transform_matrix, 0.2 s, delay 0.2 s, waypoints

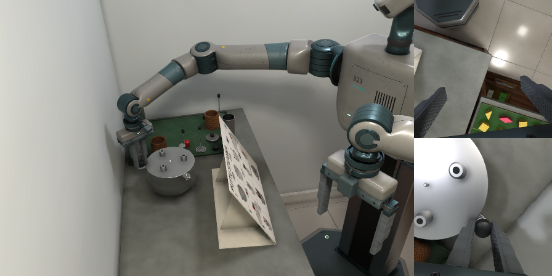R 681 -566 128, 0 0 -100, 100 5 0, 27. L 548 251 398, 0 0 -100, 0 100 0, 128. Base. Camera 1094 558 1050, -44 -69 -58, -82 57 -5
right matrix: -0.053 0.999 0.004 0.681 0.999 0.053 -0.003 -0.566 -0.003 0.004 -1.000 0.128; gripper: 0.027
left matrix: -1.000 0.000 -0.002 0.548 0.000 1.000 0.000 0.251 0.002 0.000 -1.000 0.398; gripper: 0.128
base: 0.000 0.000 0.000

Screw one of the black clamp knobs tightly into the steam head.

right matrix: -0.043 0.999 0.004 0.681 0.999 0.043 -0.002 -0.565 -0.002 0.004 -1.000 0.127; gripper: 0.040
left matrix: -1.000 0.000 -0.001 0.548 0.000 1.000 0.000 0.251 0.001 0.000 -1.000 0.398
base: 0.000 0.000 -0.001
